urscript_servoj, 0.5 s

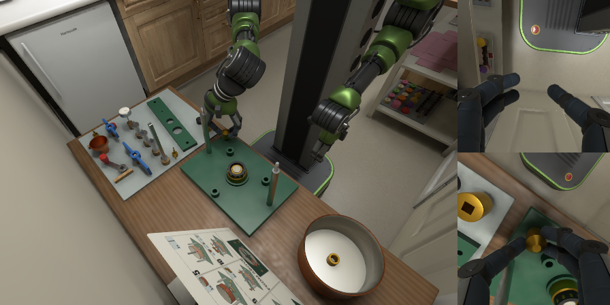R joints -43 0 100 -38 -101 -93, 394 -7 858, -3 4 -100, -63 78 5, 17, tips 0 -17 144, 12 17 146, -12 17 146. L joints 0 -33 103 0 -110 0, 151 221 728, 0 0 -100, -100 0 0, 34, tips 0 26 146, 12 -25 147, -12 -25 147. Torso joints 695. Base. Camera 725 387 1429, -39 -46 -80, -72 70 -4
servoj([-0.7558, -0.0060, 1.7535, -0.6599, -1.7553, -1.6193]) # right
rq_move(222) # right
set_thumb([0.000, -0.017, 0.144]) # right
set_index([0.012, 0.017, 0.146]) # right
set_middle([-0.012, 0.017, 0.146]) # right
servoj([0.0053, -0.5674, 1.8005, 0.0009, -1.9280, -0.0035]) # left
rq_move(187) # left
set_thumb([0.000, 0.026, 0.146]) # left
set_index([0.012, -0.025, 0.147]) # left
set_middle([-0.012, -0.025, 0.147]) # left
set_torso([0.695])
set_base([0.000, 0.000, 0.0000])

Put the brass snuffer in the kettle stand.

servoj([-0.7565, -0.0065, 1.7020, -0.6546, -1.7142, -1.5864]) # right
rq_move(251) # right
set_thumb([0.000, -0.004, 0.140]) # right
set_index([0.012, 0.005, 0.142]) # right
set_middle([-0.012, 0.006, 0.142]) # right
rq_move(186) # left
set_base([0.000, 0.000, -0.0001])
